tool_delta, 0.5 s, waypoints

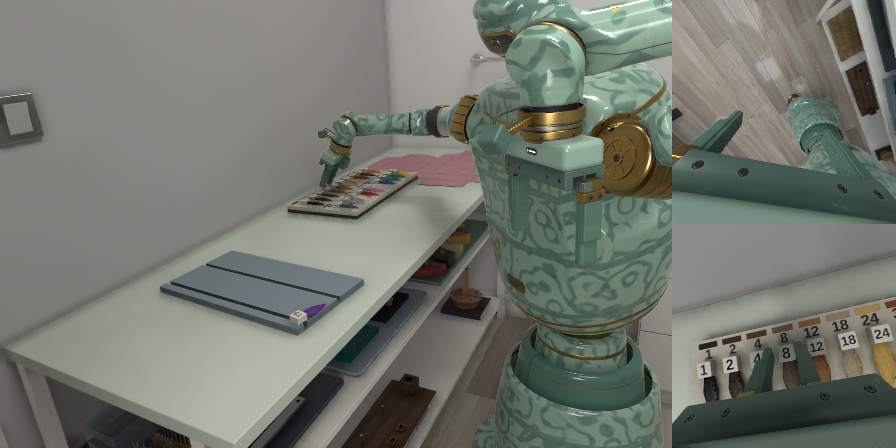R -73 430 1645, -41 88 24, 52 1 86, 29. L 232 240 570, 4 100 1, -26 0 97, 110. Base. Camera 490, -3 33 94, 100 10 0

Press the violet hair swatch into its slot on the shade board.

R488395465510497481500 L500500500 B500500500
